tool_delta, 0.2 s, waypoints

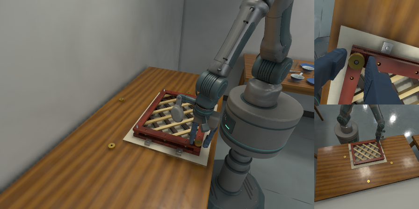R 154 498 491, -8 100 3, -92 -9 37, 37. Base. Camera 576, 1 56 83, 100 -2 0

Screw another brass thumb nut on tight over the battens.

R501504483500500495500 B500500500
